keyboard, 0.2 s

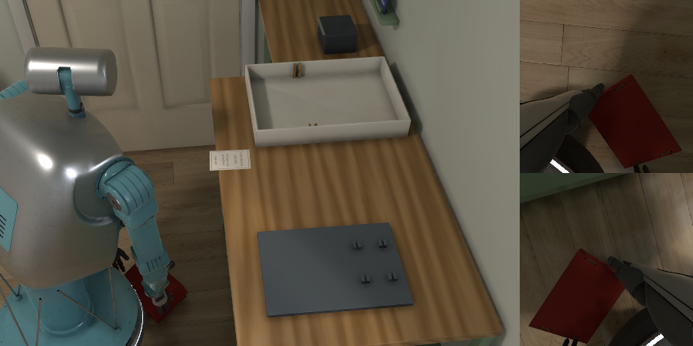R -365 1895 1206, -50 53 69, 35 85 -40, 27, tips 56 104 75, 27 143 97, 4 148 109. L -440 1895 1277, 73 52 -45, 42 -85 -31, 29, tips 55 -104 74, 26 -144 97, 4 -153 102. Base. Camera 2049, 1 73 68, 100 -1 0

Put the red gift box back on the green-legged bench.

R> a1 z2 L> a1 x1
